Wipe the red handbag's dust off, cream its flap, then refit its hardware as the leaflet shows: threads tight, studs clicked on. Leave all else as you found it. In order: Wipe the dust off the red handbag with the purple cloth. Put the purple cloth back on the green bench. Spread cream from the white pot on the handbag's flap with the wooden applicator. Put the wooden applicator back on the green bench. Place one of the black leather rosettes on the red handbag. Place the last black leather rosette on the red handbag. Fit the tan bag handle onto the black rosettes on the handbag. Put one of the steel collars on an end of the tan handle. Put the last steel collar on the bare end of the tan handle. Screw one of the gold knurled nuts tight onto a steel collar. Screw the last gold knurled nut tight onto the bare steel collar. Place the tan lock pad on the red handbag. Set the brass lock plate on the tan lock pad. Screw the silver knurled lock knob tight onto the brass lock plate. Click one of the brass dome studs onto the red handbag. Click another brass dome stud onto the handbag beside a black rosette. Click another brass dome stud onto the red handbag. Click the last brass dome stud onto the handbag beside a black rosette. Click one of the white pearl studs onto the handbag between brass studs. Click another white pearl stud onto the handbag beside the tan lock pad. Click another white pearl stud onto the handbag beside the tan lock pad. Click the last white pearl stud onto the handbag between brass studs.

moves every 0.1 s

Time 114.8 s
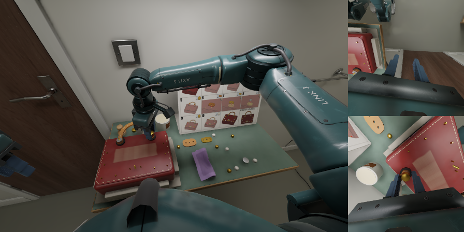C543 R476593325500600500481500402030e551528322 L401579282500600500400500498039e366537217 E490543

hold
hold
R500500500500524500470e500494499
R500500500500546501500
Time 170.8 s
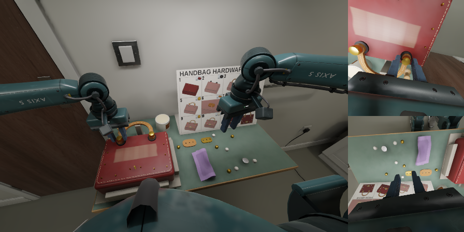C543 R546580321500600500407500464030e616525293 L447594320500600500402500480030e387531278 E490543

hold
L500500500500519500470
L500500500500538500500
L500500500500547500500e499500499
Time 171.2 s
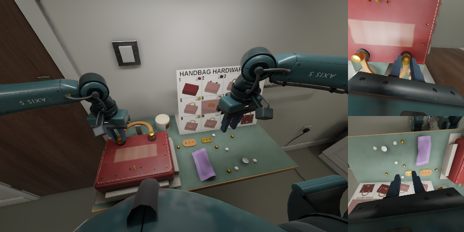C543 R546580321500600500407500464030e616525293 L447594320500600500400500506022e386531278 E490543

L500500500500545500500
L500500500500489500500
L500500500500470500500
hold
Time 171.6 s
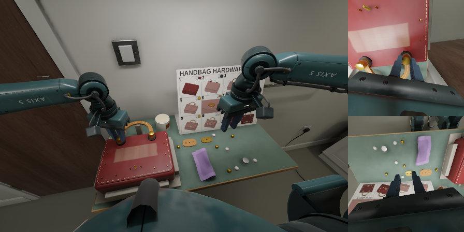C543 R546579321500600500407500464030e616525293 L447594320500600500401500514021e387531278 E490543

hold
hold
L500500500500508500500
L500500500500518500500
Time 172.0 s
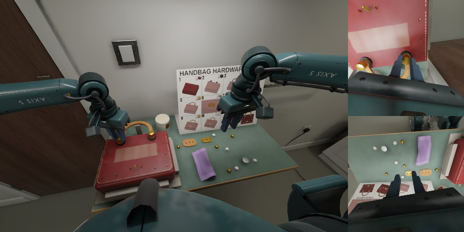C543 R546579321500600500407500464030e615525293 L447594320500600500402500520021e386531278 E490543

L500500500500523500500
L500500500500522500500
L500500500500515500500
L500500500500507500500
